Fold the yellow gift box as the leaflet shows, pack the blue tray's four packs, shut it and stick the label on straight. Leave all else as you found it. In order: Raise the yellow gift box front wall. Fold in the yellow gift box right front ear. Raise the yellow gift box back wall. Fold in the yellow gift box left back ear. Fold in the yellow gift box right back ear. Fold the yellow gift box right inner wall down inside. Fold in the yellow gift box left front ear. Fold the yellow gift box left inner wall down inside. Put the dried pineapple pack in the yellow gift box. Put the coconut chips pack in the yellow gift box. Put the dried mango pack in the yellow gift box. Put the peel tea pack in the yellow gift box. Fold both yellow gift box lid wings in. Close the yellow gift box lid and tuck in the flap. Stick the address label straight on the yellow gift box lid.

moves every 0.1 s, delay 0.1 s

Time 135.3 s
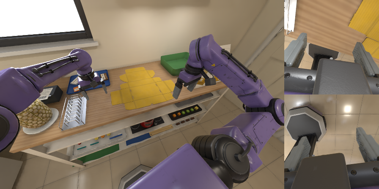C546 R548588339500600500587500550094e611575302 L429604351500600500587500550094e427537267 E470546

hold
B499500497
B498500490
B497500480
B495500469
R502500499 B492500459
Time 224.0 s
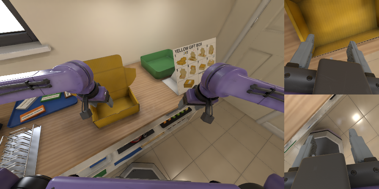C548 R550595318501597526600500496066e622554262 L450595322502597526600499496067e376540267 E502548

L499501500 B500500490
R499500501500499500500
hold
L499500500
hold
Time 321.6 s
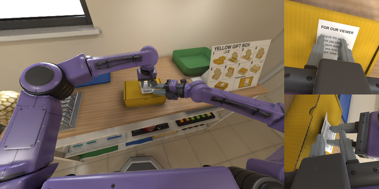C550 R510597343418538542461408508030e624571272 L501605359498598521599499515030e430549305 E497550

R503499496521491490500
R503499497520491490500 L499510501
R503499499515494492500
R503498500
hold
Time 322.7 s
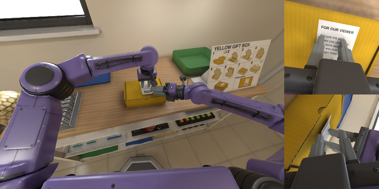C550 R510598341418539542451415482031e624571271 L501605358498598520599499515030e431549305 E497550

R507495494 L498512504
R507495493 L497512505
R507494493
R507494493
hold
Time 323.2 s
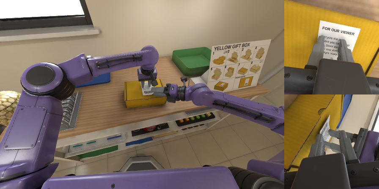C550 R511597339418538542451415482031e625572269 L502605358498598519599499515029e431549305 E497550

hold
hold
hold
R504497498500500500500
R503497498
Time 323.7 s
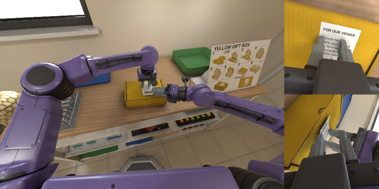C550 R511597339418538543451415481031e625572268 L501605358498598519599499515029e431549305 E497550

hold
hold
hold
L496512505
hold
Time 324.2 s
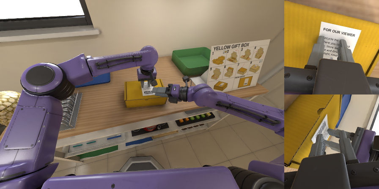C550 R512596338418538543451415481030e625572267 L501605359498598520599499515029e430549305 E497550

R499502504
R498503505
R499503505
hold
R499502504
hold
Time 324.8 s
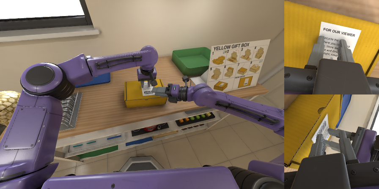C550 R512596339418538543451415481030e625572268 L501605359498598520599499515029e430549305 E497550

hold
hold
R511493497 L498502503
R523485492 L500494500e500498499
R539478493 L506492497501502500500
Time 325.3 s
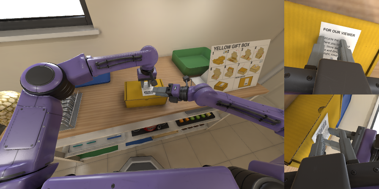C550 R515595337418538543451415482030e627573263 L501605358497598520599500515030e431548304 E497550

R549474497 L512494494501504500500
R556473505 L512502493501504501500
R559475513 L507511496501503501500
R556479518 L502512499
R549482518 L500507501
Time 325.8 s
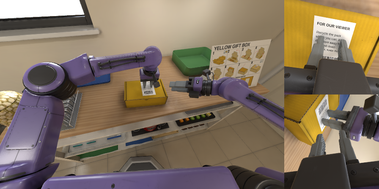C550 R537585339418538543451415482030e629576248 L504605356498598521599500511030e432549305 E497550

R534487512 L500500500
L500494497
R507498503 L502493481e494493497
L503494466e490489495
L503504466
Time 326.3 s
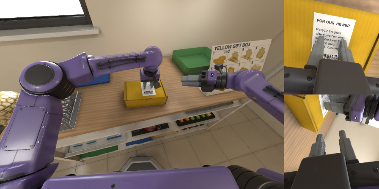C550 R545581342418538543451415481030e629577246 L505604351498598521599500511030e431547303 E497550

L502512479
L501513492
hold
hold
L500504500
L500491500
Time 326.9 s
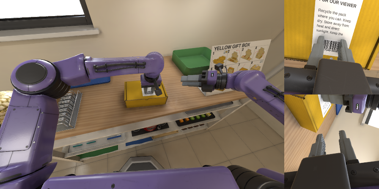C550 R545581342418538543451415481030e630577246 L506606347498598522599500511030e429546303 E497550

L497476500e499491496
L486462498e488485492
L471457496e474482488
L455463493e459484484
L443471492e449488481
